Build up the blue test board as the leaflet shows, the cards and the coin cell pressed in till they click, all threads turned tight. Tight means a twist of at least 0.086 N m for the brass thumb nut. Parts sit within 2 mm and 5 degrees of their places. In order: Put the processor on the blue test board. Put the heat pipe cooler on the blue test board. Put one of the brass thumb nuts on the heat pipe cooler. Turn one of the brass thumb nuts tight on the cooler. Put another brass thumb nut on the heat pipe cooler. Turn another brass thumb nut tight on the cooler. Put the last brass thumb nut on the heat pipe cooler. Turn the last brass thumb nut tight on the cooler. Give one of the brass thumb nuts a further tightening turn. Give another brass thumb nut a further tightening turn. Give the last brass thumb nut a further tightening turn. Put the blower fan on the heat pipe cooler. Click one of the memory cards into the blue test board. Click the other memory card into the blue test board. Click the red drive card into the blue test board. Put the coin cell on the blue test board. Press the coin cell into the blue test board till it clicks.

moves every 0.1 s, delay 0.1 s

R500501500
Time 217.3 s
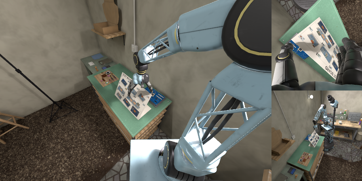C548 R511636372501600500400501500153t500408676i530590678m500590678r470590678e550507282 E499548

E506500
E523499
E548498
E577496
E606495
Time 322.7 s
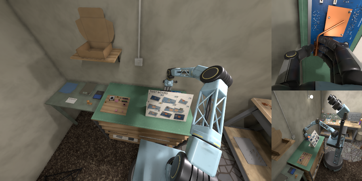C548 R599715445501600501489501401013t500481675i530512678m500517677r470515678e615587347 E515548

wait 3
R500500500t500513495i500492497m500493497r500491497
R500501500t500511496i500493497r500492497
R500502500t500510497i500494498m500494498
R500502500t500509497m500495498r500493498
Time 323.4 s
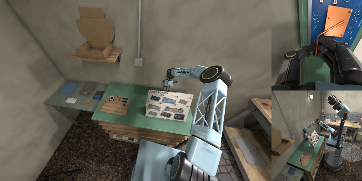C548 R599716445501600501489502401013t500480675i530512678m500517677r470515678e615587347 E515548

R500502500t500508497i500495498r500494498
R501503500m500496498
R501503500m500496499
R500503500t500507498i500496498r500495498
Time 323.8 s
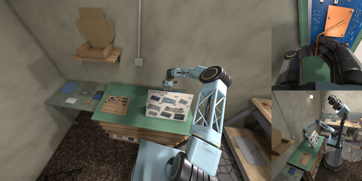C548 R599717445501600501489501401014t500480676i530512678m500517677r470515678e615588347 E515548

R500502500
R500502500
hold
Rt500508497m500497499
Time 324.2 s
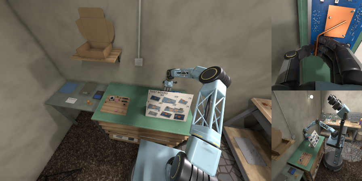C548 R599718445501600501489501401014t500479676i530512678m500516677r470515678e615588347 E515548

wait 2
Rt500504498i500498499m500499499r500498499
R500499500t500499500i500500501m500499500r500499500
Ri500501500m500501500r500501500
hold
R500499499t500499500i500501499m500501500r500501500
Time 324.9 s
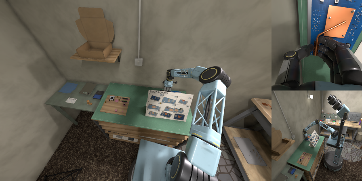C548 R599718445502600501489502401016t500478676i530513678m500517677r470516678e615588347 E515548

Ri500501500m500502500r500502500
R500498499t500496500i500504500m500504500r500504500
R500497500m500502500
R500496500t500498500i500505500m500502500r500504500
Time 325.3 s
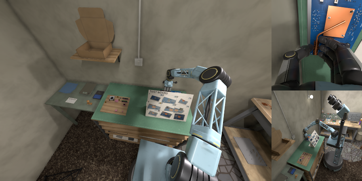C548 R599717445502600501489502401021t500476676i530515678m500520677r470518678e615588347 E515548

R500494500t500501499i500506500r500503500
R500491500
R500488500t500501500m500501501
R500486500
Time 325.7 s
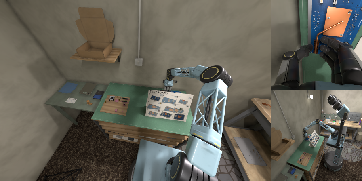C548 R599715445502600501489502401022t500476676i530521678m500521677r470522678e615586347 E515548

R500486500
R500488500
R500491499
R500494499
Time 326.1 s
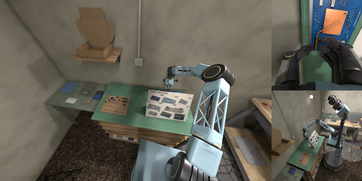C548 R599709445502600502489502401023t500476676i530522678m500522678r470522678e614583345 E515548

hold
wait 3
R500500500
hold
hold
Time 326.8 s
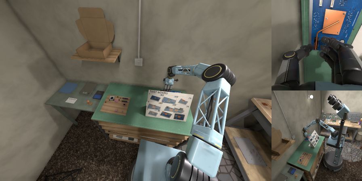C548 R599708445502600501489502401023t500476676i530522678m500522678r470522678e614582345 E515548

R496499497
R492498494
R486496490
R482495487
R478494484
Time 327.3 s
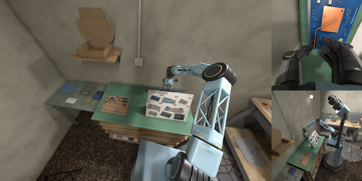C548 R596708443502600501489502401023t500476676i530522678m500522678r470522678e614580344 E515548

R477493483
R480494485
R485495489
R492498494
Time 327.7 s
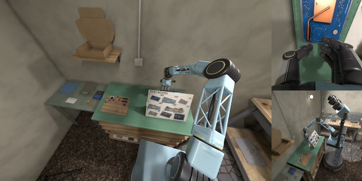C548 R588705437502600502489502401023t500476676i530522678m500522678r470522678e611573342 E515548

R497499498
hold
hold
hold
Rt500497501i500505502m500504501r500506502
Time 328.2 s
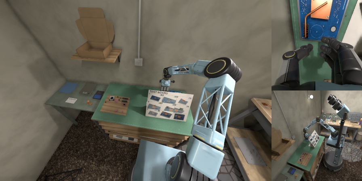C548 R585705435502600501489502401023t500476676i530522678m500522678r470522678e610572342 E515548

Rt500480506i500526506m500520505r500522505
Rt500461506i500561502m500544505r500558503
Rt500445501i500584484m500553500r500580488
Rt500451495m500548494r500568480
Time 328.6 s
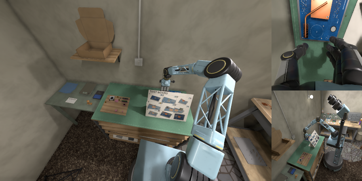C548 R585705435501600501489502401079t500451682i530565684m500553685r470563685e610572342 E515548

Rt500468494m500528494
Rt500482495i500516489r500517489
Rt500490497i500512491r500513489
Rt500496498i500509493
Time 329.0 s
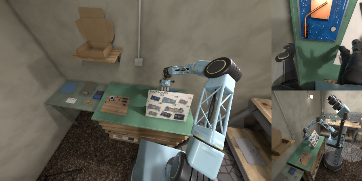C548 R585705435501600501489502401153t500410677i530617663m500590678r470617664e610572342 E515548

R496498500500501500500t500502499i500506495m500497500
R490497502500502500500t500507500m500494500r500503498
R482496504500503500500t500509500m500491500
R474497506500504500500t500510499m500490499
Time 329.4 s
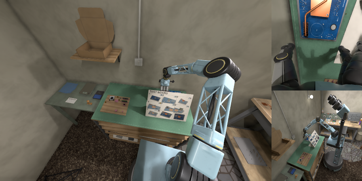C548 R583704436501600501487502401149t500413677i530624657m500585679r470626656e609571342 E515548

R464497509500505500500t500509499m500490499
R453497511500506500500t500508499m500490499
R445498512500507500500t500507500m500490500e469506516
R442499512500508500500t500506500m500490500
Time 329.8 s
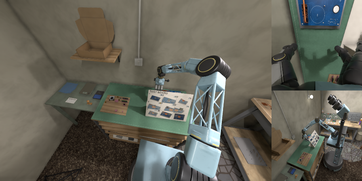C548 R567703439501600501479501402124t500424676i530624657m500571678r470625657e601572346 E515548

R443499512500508500500t500507500m500489500
R442500511500508500500t500508500m500489500
R442501509500507500500t500508499m500489500
R442501507500507500500t500508499m500489500
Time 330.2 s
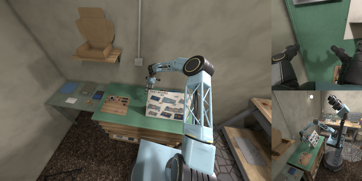C548 R544703444501600501468501405103t500432676i530624657m500558678r470625657e587575353 E515548

R442500506500507500500t500508500m500489500
R441500505500507501500t500509500m500489500
R441502503500507501500t500510500m500488500
R442502501500507500500t500510500m500488500
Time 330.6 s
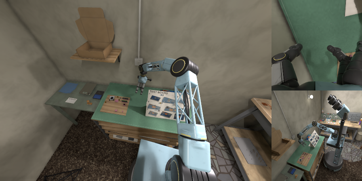C548 R521703447501600500459501409080t500441676i530624657m500544678r470625657e571578358 E515548

R442502499501507500500t500509500m500488500
R442502498501507500500t500510500m500489500
R443503495500507500500t500511500m500489500
R442503493500507500500t500511500m500495500
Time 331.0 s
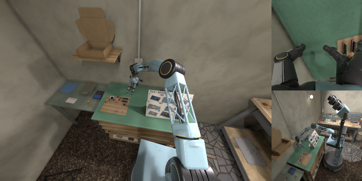C548 R497704447501600500450501414055t500452676i530624657m500530678r470625657e555583360 E515548

R442504491500507501500t500512500m500495500
R443504489500508501500t500512500
R444506486500508500500t500512500e465511497
R445506482501508500500t500502499m500496499e466509497
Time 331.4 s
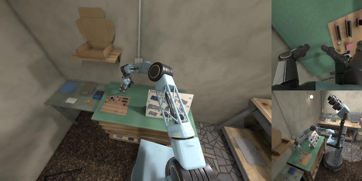C548 R474706443501600500441500420035t500466676i530624657m500524678r470625657e539587361 E515548

R447508478501509500500t500509497i500496504m500483494r500497502
R450511474500510501500t500502500i500501500m500501500r500499500
R457513472500509501500t500503501m500505502r500501499
R469514474500507500500t500502501i500501499
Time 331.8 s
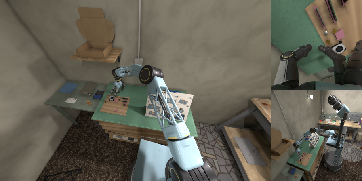C548 R453710434500600500431500428023t500472675i530624657m500518676r470623658e525591359 E515548

R481514479500506500500t500505498i500499501m500491497r500499501
R490514485500504501500t500514495i500496503m500476490r500493506
R495513491500502501500t500500501i500502498m500503501r500501500
R498510495t500497502
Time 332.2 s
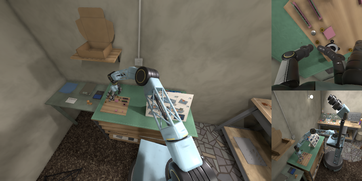C548 R445716427500600500425500433005t500480673i530621660m500508672r470621660e518591357 E515548

R499507498
hold
hold
hold
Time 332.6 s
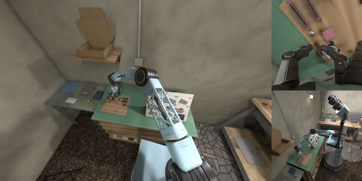C548 R445718426500600500425500433025t500475675i530625657m500523678r470625657e518593357 E515548

R500500499500501500500
hold
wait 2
R501502500
R502505500
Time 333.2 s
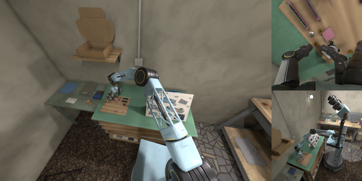C548 R445718426500600500425500434025t500475675i530625657m500523678r470625657e518592357 E515548

R503509500
R502511500
R501511500
R501508500
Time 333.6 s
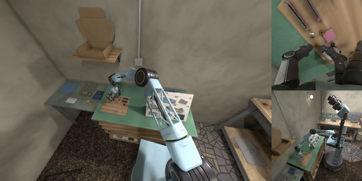C548 R445721426500600500425500434025t500475675i530625657m500523678r470625657e518594358 E515548

R501505500
R501503500
R500502500
Rt500500501m500498500
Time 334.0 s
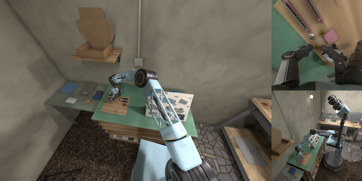C548 R445724426500600500425500434025t500475675i530625657m500523678r470625657e517596358 E515548

Rt500504501m500495500
Rt500507501
Rt500505500m500495500
Rt500506500m500495500
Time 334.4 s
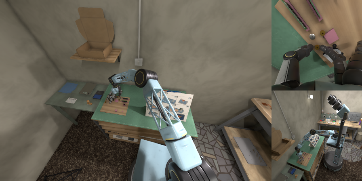C548 R446724427500600500425500434018t500478676i530625657m500519678r470625657e517596358 E515548

Rt500502499m500499499
Rt500505499i500496503m500495498r500496503
Rt500505498i500493506r500493506
Ri500493506m500495498r500493506
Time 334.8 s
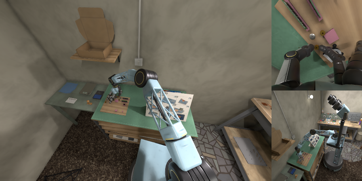C548 R446724427500600500425501434013t500480676i530622659m500516678r470622658e517596358 E515548

Ri500492506r500493505
Ri500492506r500492506
R500501499i500492505r500492505
R500500499i500493505r500494504
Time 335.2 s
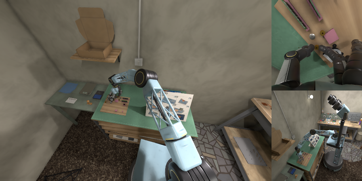C548 R446724427500600500425501434012t500481675i530613666m500516677r470613666e517596358 E515548

R500498499i500494503r500494504
R500495499
R500491500
R500489500
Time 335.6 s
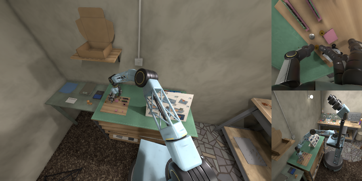C548 R446723426500600500425500434012t500481675i530605670m500516677r470607670e517595358 E515548

R500489500
R500490500
hold
hold
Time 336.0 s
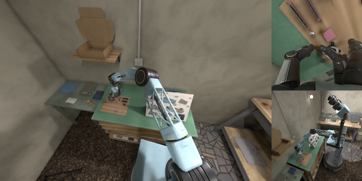C548 R445719426500600500425500434012t500481675i530605670m500516677r470606670e518592357 E515548

hold
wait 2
R502493502500499500500
R504487505500498500500
R509482513500497500500
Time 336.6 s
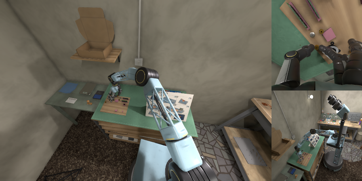C548 R446718426500600500425500434012t500481675i530605670m500516677r470606670e518592357 E515548

R516483519500495500500
R529485526500493500500
R541486529501492500500
R551488527501492500500
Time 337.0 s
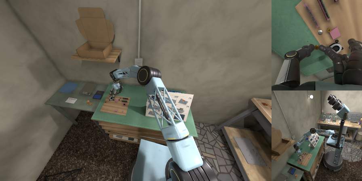C548 R452711433500600500430500429012t500481675i530605670m500516677r470606670e523591358 E515548

R553491523501492500500
R555495518500493499500
R556495515500493499500
R558496511500493500500
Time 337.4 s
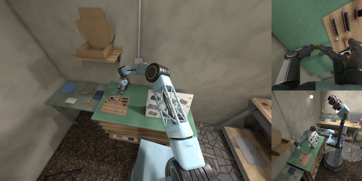C548 R473708443501600501438501421012t500481675i530605670m500516677r470606670e536588360 E515548

R559496508501494500500
R559498505501494500500
R558497504500494499500
R559497502500494499500e542490496
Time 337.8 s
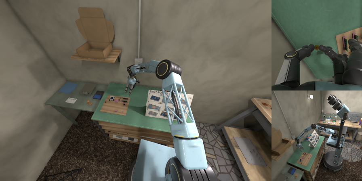C548 R496706446501600502446502416012t500481675i530605670m500516677r470606670e552583360 E515548

R559499500500494500500
R559500497500494500500
R558499495500495500500
R558499493500495500500
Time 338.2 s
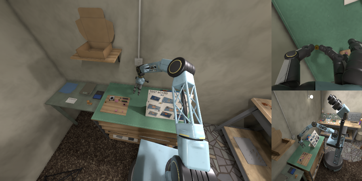C548 R520706446501600502453502412012t500481675i530605670m500516677r470606670e568579358 E515548

R559500492500495500500
R559500491500495500500
R557500489500495500500
R557501487500494500500
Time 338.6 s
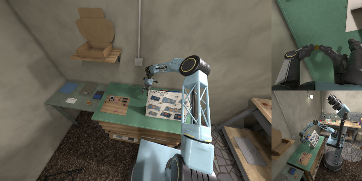C548 R543706443501600503460503409012t500481675i530605670m500516677r470606670e584574353 E515548

R558501487500495500500
R558501486500495499500
R556502485500495499500
R556503484500495500500
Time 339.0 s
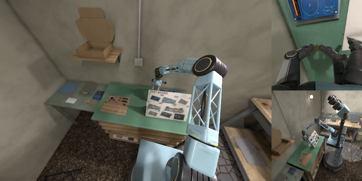C548 R566707437501600503467503406012t500481675i530605670m500516677r470606670e598571347 E515548

R557503484500495500500
R557503483500496500500
R554504483501496500500
R546505485501496500500
